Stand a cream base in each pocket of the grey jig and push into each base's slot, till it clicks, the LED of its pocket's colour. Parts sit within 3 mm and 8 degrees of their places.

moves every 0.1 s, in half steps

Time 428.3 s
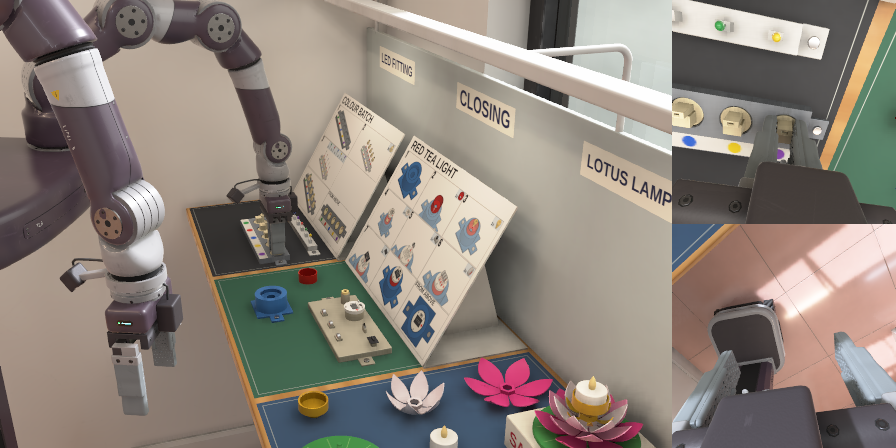C523 R440638451500600500488500401094e413517463 L468670625500600500529500404016e443550612

hold
hold
L499498498
L499488498
L499472498
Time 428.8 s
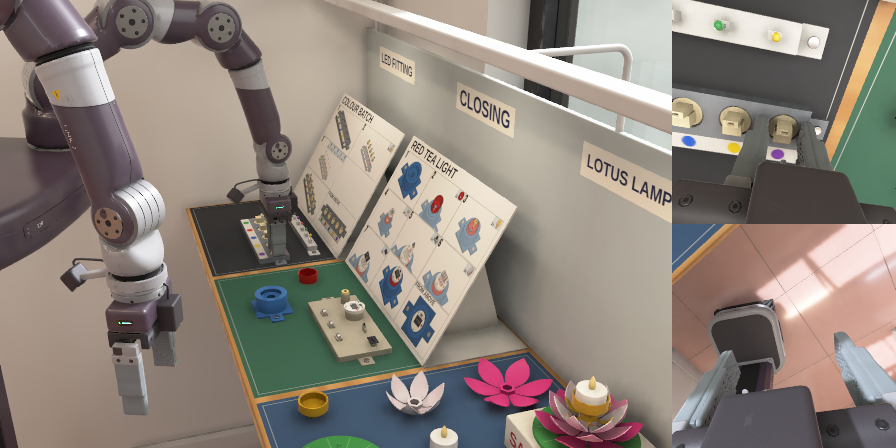C523 R440638452500600500488500401094e413517463 L468670625500600500529500404030e442549612

L513462508500500500494
L543458524
L566466537
L575486543
L569500540
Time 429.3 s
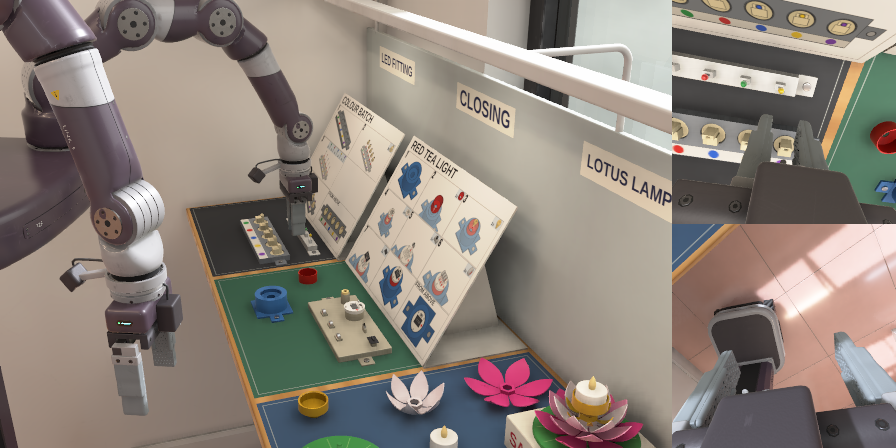C523 R440638451500600500488500401094e413517463 L480662632500600500529500404024e444549613

L547508526
L523508513
hold
L500498500
hold
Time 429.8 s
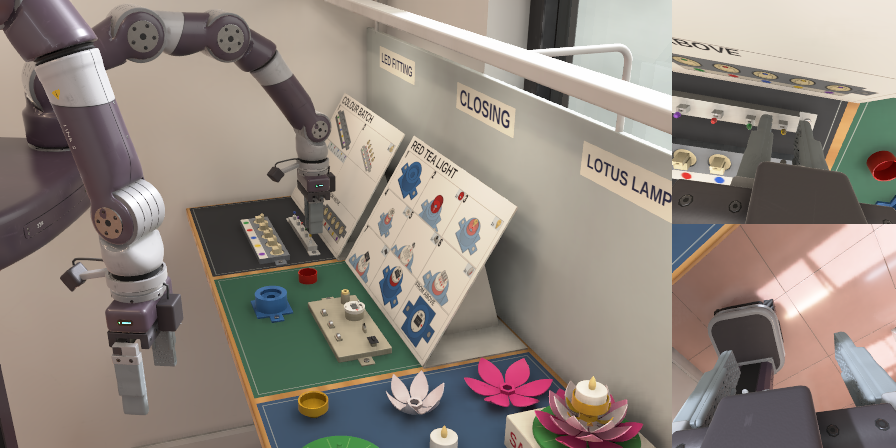C523 R440638452500600500488500401094e413517463 L487663636500600500529500404024e446555614

hold
L499506498500500500490
L498512497
L498512497
L499508498
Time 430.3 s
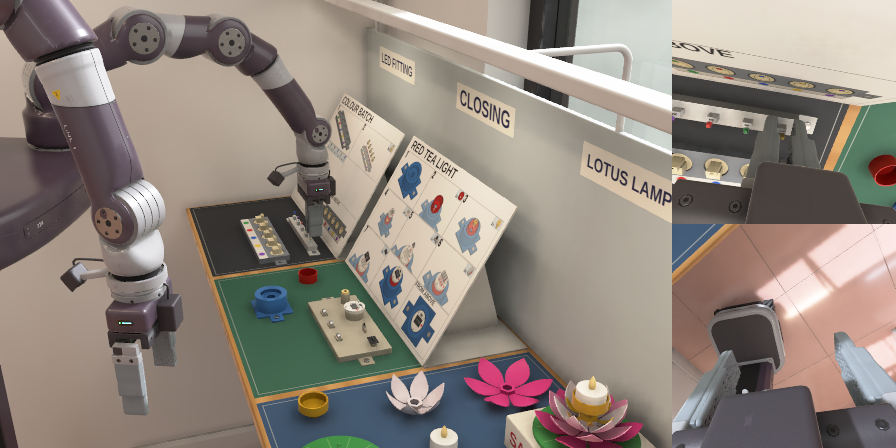C523 R440638452500600500488500401094e413517463 L487665636500600500529500404014e446557614

hold
hold
L497498499502500499486
hold
hold
